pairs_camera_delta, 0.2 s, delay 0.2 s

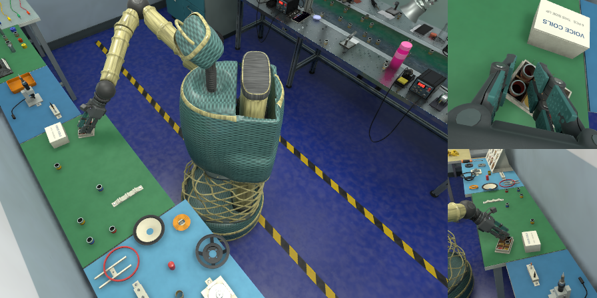R -684 -108 1469, -58 73 36, -55 -68 48, 29. Camera 1987, 1 -59 -81

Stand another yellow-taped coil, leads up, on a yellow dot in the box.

position x=+4 y=-8 z=-43 rotation rx=+0.0 ry=-1.8 rz=-2.4 grip=+12
